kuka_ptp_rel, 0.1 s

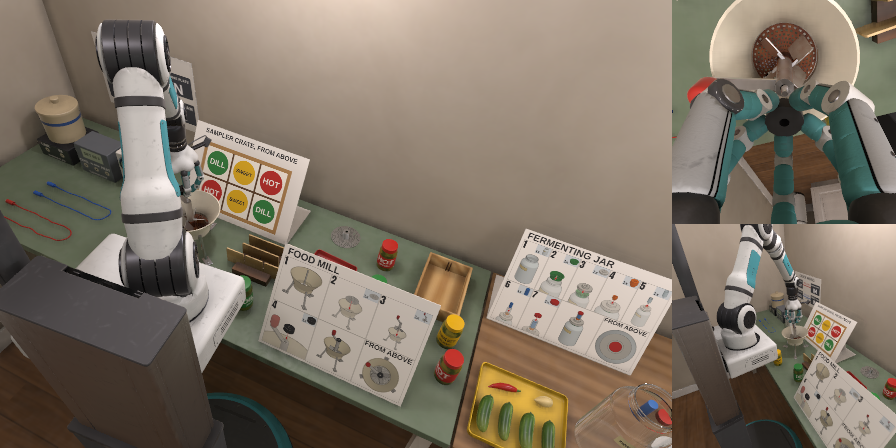R joints -31 29 112 0 39 -162, 482 255 1024, 0 0 -100, -98 -22 0, 27, tips 0 -21 146, 20 -7 146, 13 17 147, -13 18 146, -20 -7 147. Torso joints 806. Base. Camera -347 -399 1924, 69 16 -71, 32 -94 10

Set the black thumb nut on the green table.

PTP_REL {A1 -1.33, A2 -0.80, A3 0.05, A4 -0.01, A5 0.73, A6 10.12}
GRIP(12.4)
